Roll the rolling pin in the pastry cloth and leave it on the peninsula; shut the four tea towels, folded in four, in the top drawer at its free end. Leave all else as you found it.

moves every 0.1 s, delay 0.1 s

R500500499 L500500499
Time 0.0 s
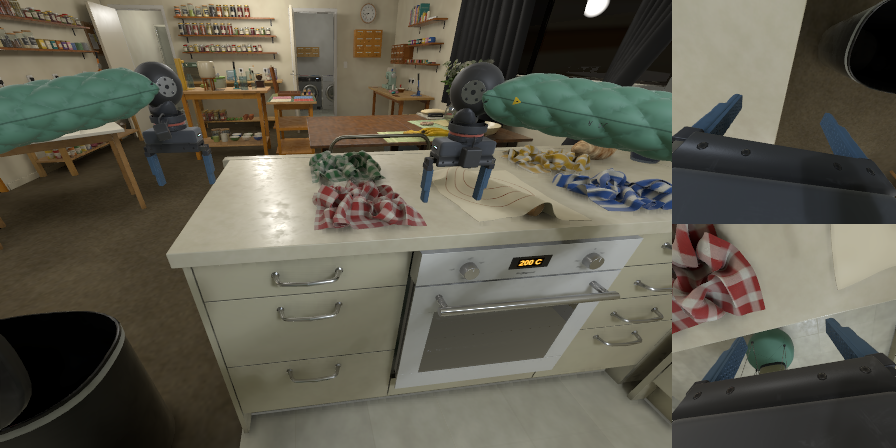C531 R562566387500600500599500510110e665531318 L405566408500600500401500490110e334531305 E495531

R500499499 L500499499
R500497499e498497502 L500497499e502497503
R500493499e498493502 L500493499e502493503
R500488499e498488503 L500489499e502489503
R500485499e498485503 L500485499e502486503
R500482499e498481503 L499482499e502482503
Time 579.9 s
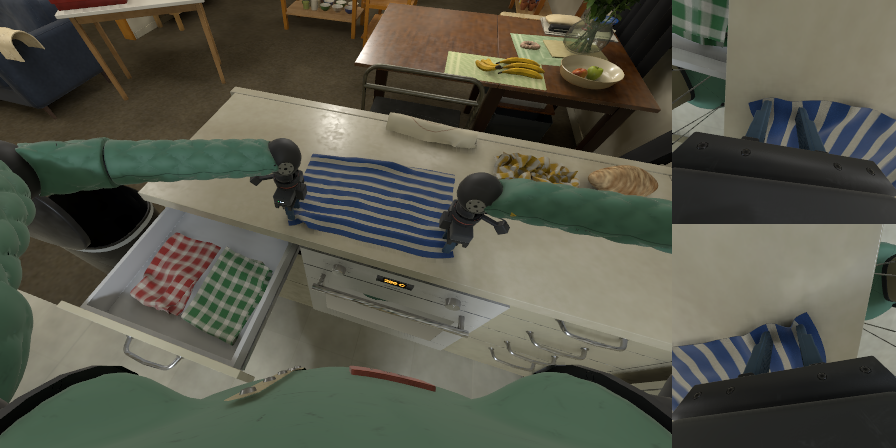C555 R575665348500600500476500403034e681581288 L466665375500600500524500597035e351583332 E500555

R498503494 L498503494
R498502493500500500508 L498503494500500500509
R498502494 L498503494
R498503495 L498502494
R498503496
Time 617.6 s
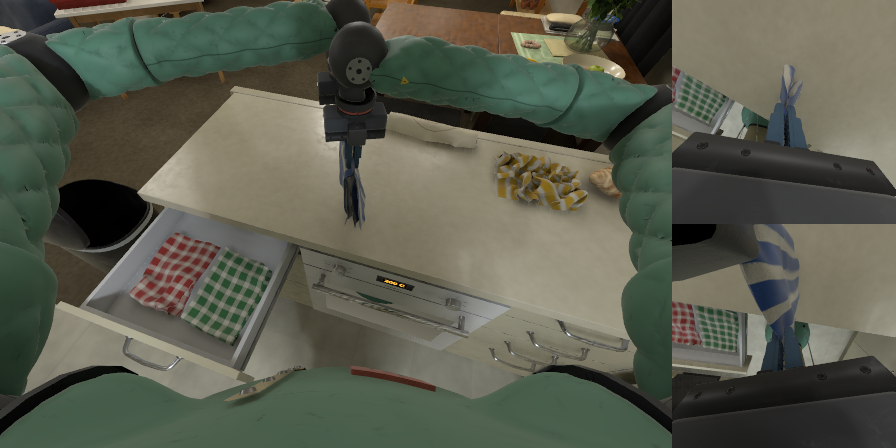C555 R505603360501600500599499513004e629569350 L500603391501600501599499513004e381554356 E500555

R474499492500485500500 L460500487500486500500
R474500492500486500500 L460500487500486500500
R473499492500486500500 L459499488499485501500
R474499492500486500500 L459499488499486501500
R474499492500486501500 L459500487500486500500
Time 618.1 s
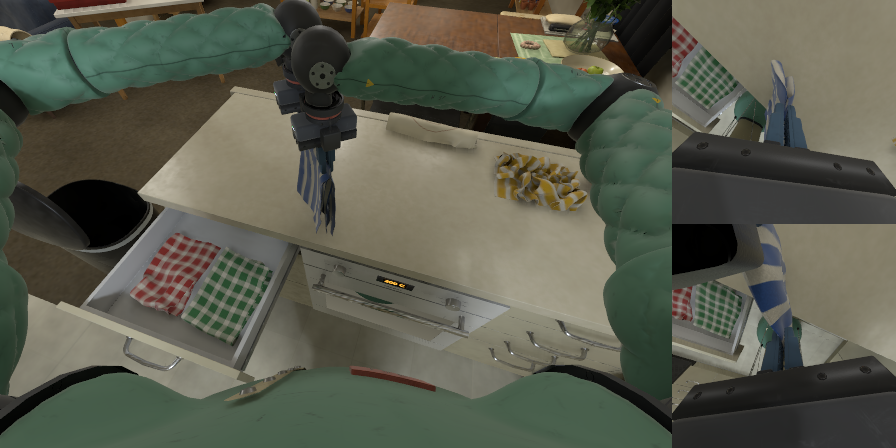C555 R492603357501600500593499538004e616568357 L479603384500600501593500538004e362555345 E500555

R474499492500486501500 L460500487500486500500e467500474
R474500492500486500500 L461500487500486500500e468498473
R474500493500487500500e475488511 L463500486500487500500e470498473
R475501493500488500500e476478511 L465501484500487500500e472500473
R474502492500487501500e475483510 L465502482499487501500e472501471
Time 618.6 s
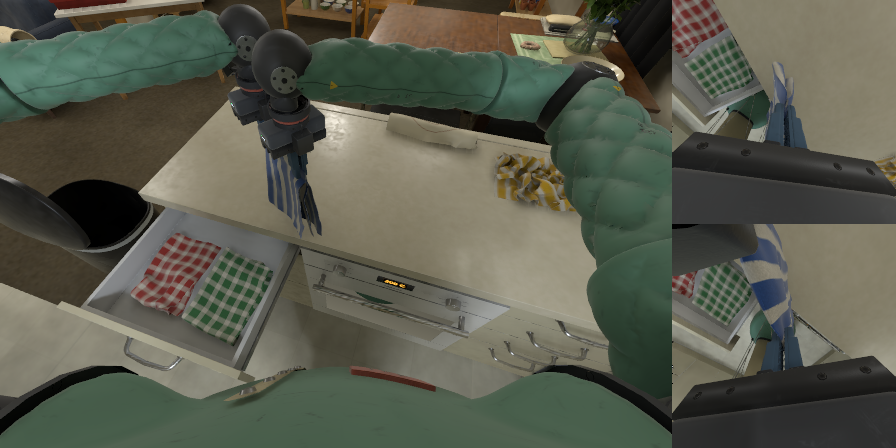C555 R478603353500600500581500559004e603566363 L459603378501600501581499559004e345554330 E500555

R473502492500487501500 L465502482499487501500e472501470
R474502493500488500500 L466502482500488500500e473500468
R474502493500488500500 L466502482500488500500
R474501493500488500500 L466502482500488500500
R474502493500487501500 L466502482500488500500
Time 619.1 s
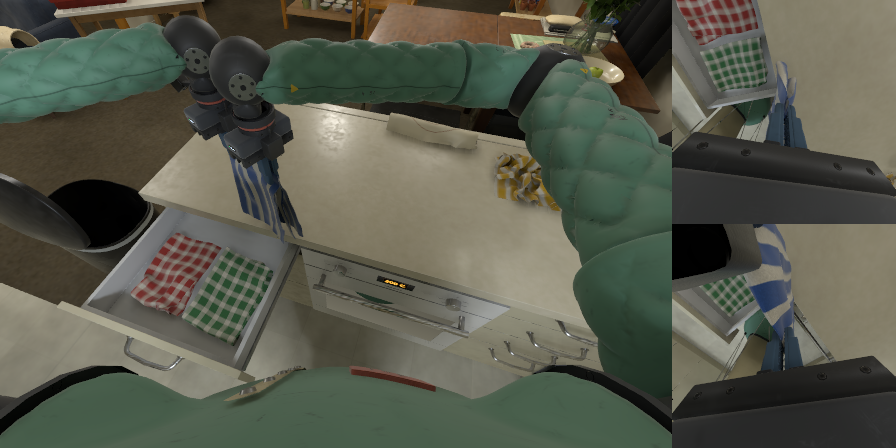C555 R464604350500600500565500576004e588562368 L440604368500600501565499576004e330554312 E500555

R474502493500488501500 L466502483500488500500
R473502493500488500500 L466502482500487501500
R474502493501488500500 L467502483500487501500
R474502493500487501500 L466501483500488500500
R475502493500487501500 L466501483500488500500
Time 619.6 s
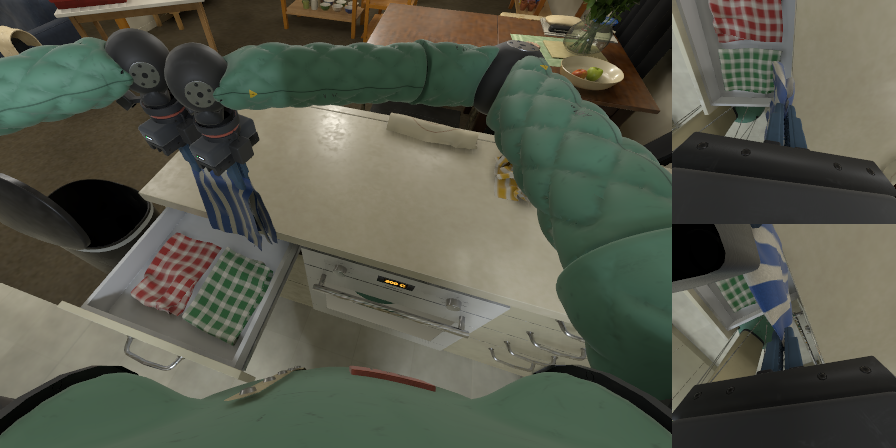C555 R449605347500600500546500589004e573562370 L422605360500600501546499589004e318554292 E500555

R476503493500489500500 L468503483499488500500
R485510495501493500500 L480511488499492500500
R495518498 L494518495e497502492
R502523500 L502522499500500501500e500504501
R503523499 L502523500e501505502
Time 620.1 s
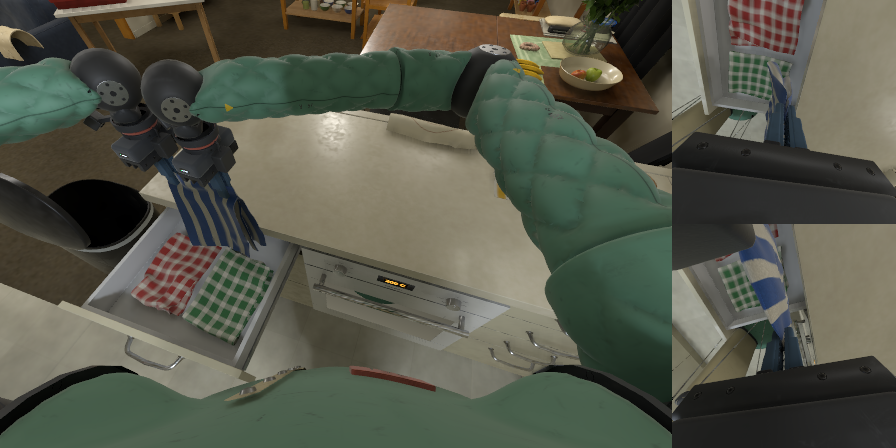C555 R441611345500600500534500594004e564564371 L411611355501600500534500594004e312555277 E500555

R501523498 L501523499e500506501
R500521498 L500521499
R501522498 L501522499
R502522500 L502522500
R503522503 L503522503
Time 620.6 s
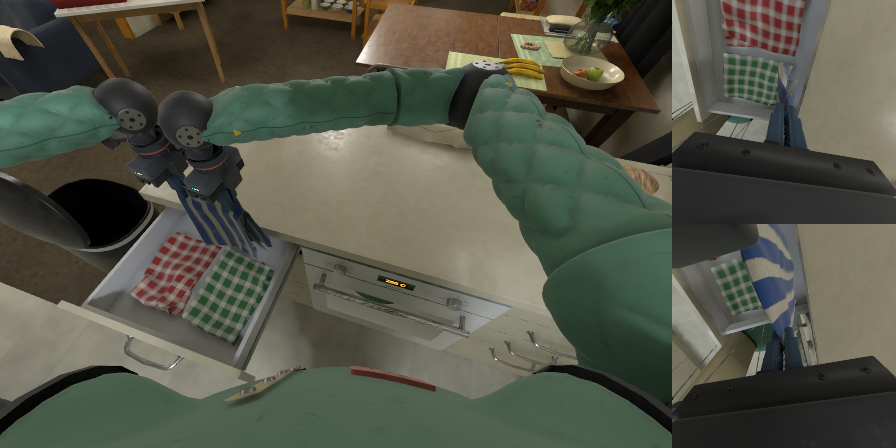C555 R441621345500600500534500594004e564569370 L411622355500600500534500594004e312556278 E500555

R504521506 L503521506
R504521508 L504521508
R504521509 L504521508
R504521508 L504521508
R504521508 L504520508
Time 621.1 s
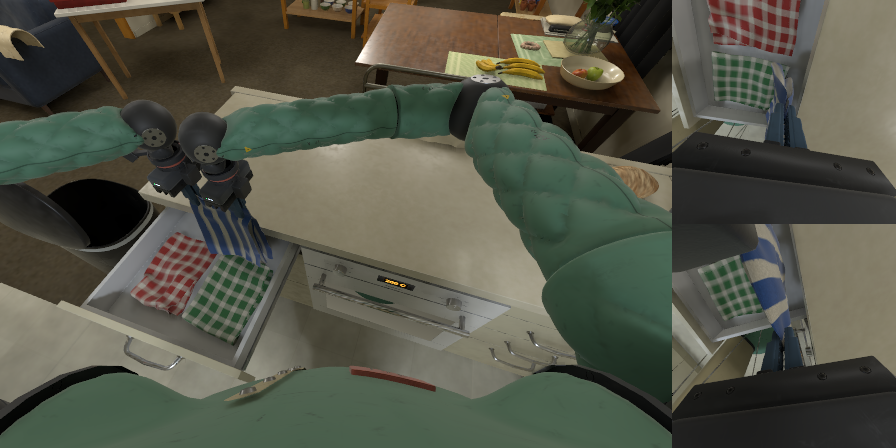C555 R442633349500600500534500594004e566575369 L412633358500600500534500594004e314561282 E500555

R504520508 L504520508
R504519508 L504519508e505505511
R503512504 L503512505
hold
hold
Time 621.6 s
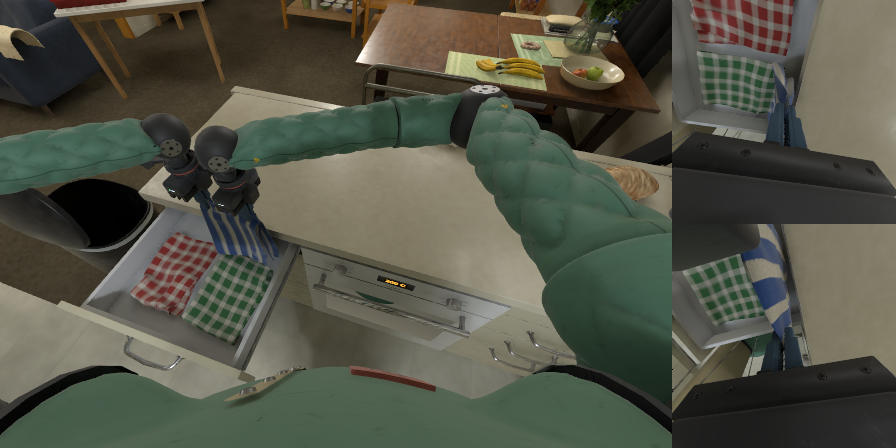C555 R444641352500600500534500594004e568579367 L414642362500600500534500594004e316564286 E500555

hold
hold
hold
R503500500 L502500500
hold
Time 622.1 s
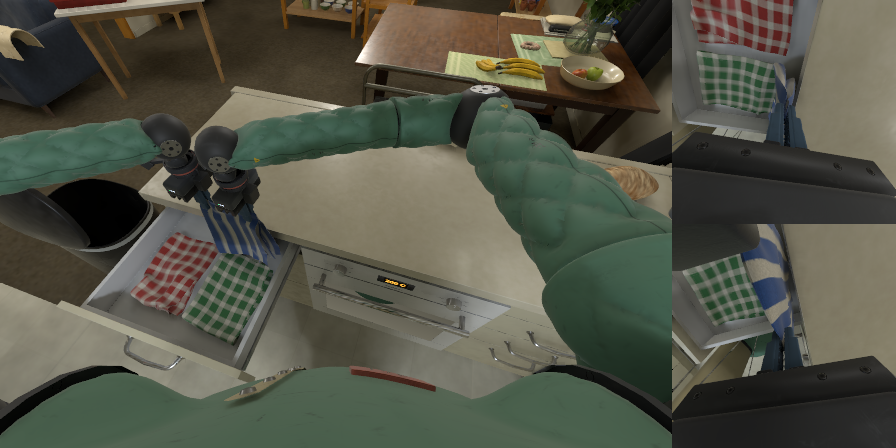C555 R444641352500600500534500594004e568579368 L414642362500600500534500594004e316564286 E500555

R503500499
hold
L501500499
hold
hold
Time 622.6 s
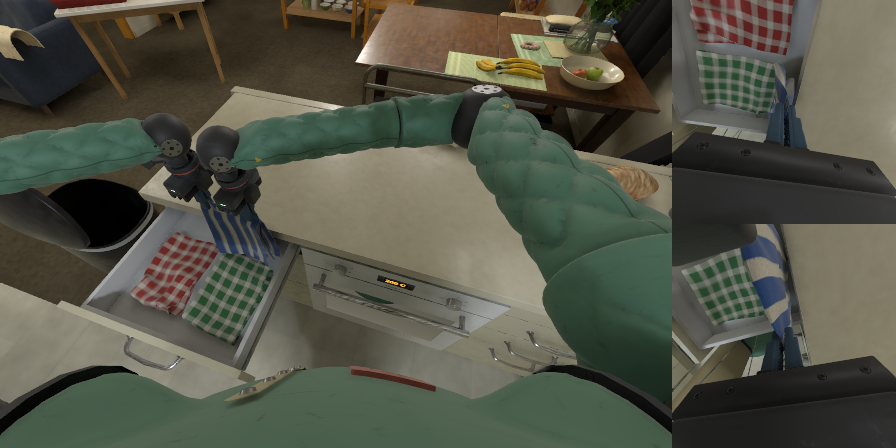C555 R444641353500600500534500594004e569579368 L414641363500600500534500594004e316564287 E500555

hold
hold
hold
hold
hold
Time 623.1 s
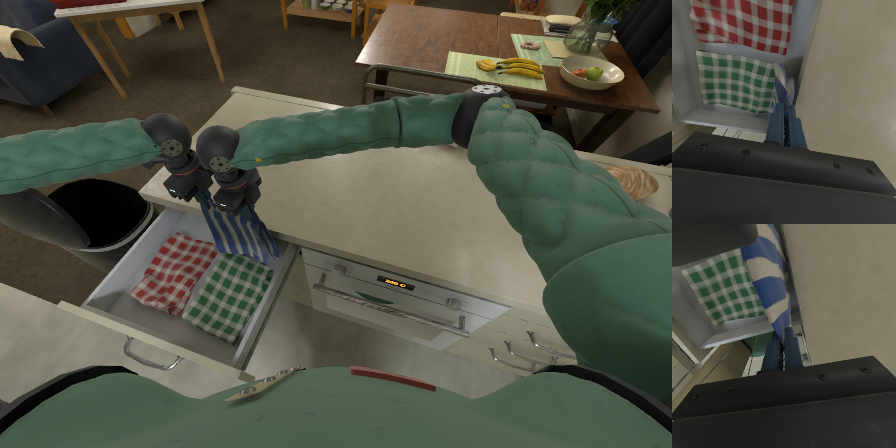C555 R444641353500600500534500594004e569579368 L414641363500600500534500594004e316564287 E500555

R501506498 L501505498
R500511497 L501510497
R500513497499500500500 L500512496
R500513497 L500512496
R500512495e496512497 L499512494
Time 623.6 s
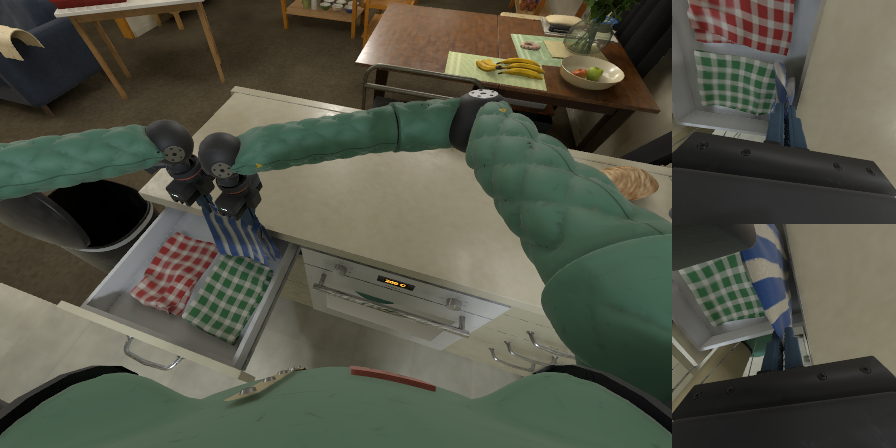C555 R444645352500600499534501594004e568581367 L414645362500600500534500594004e317565287 E500555

R499510492e496509498 L499511492
R498510491e495508498 L498509491
R498509491 L498509490
R497510487 L497510488
R496510484 L496510484
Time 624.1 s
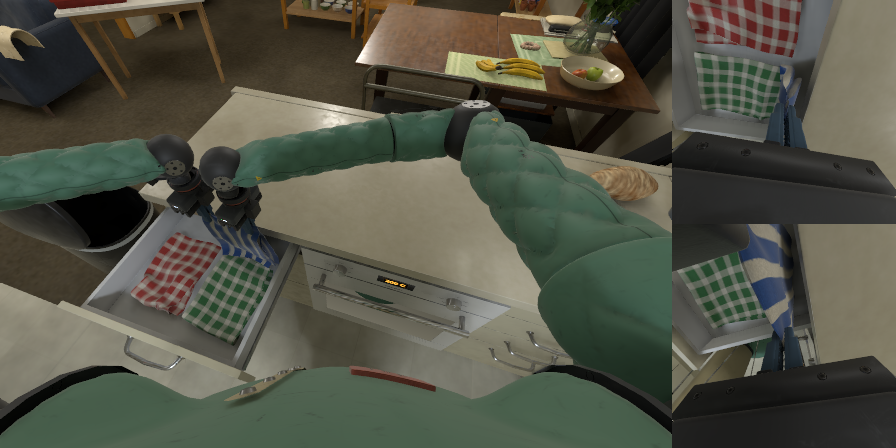C555 R443651348500600499535501594004e567586366 L412651358500600500534500594004e316566284 E500555

R495511482 L496510482
R496511482 L495511482
R496511482 L495511482
R496511482 L496511482
R495513482 L496513483
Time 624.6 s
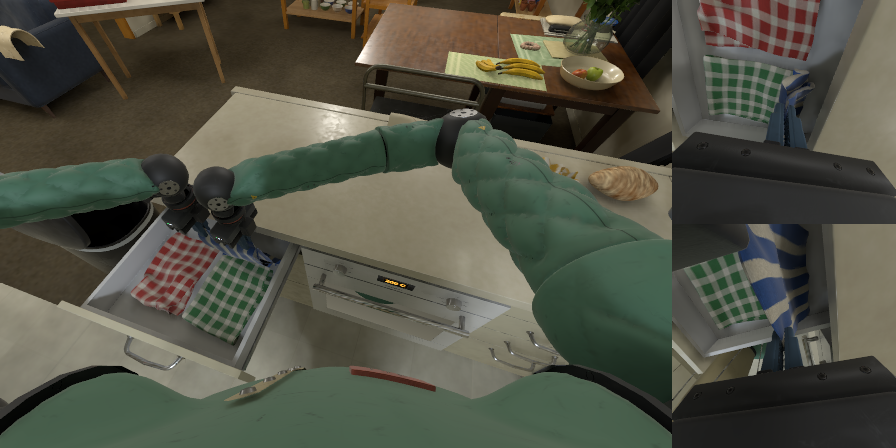C555 R440657340500600499535501594004e563590365 L410656349500600500534500594004e313567278 E500555

R496515483 L495515483
R496516483 L495516483
R496516482 L496516482
R496515482 L496516482
R496516483 L495516483
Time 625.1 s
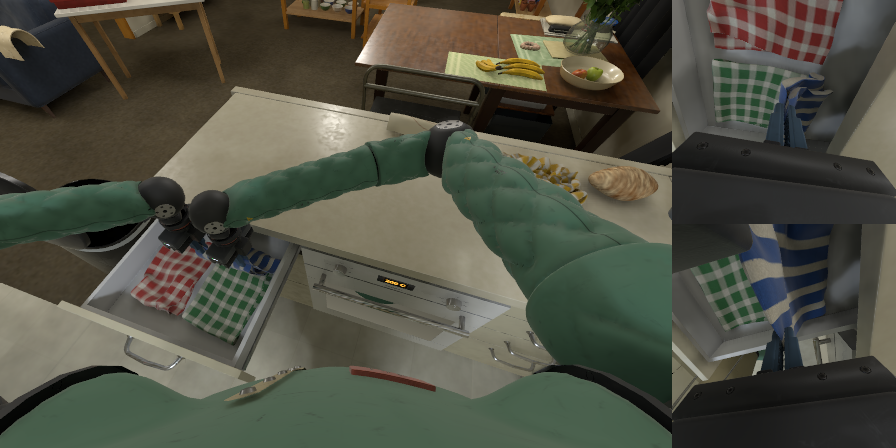C555 R437664331500600499534501594004e558595363 L407664341500600500535500594004e312568272 E500555

R496516483e490515494 L495516483
R495516483 L496516483
R496516483 L496515483
R496516483 L496516483
R496516482 L495516483
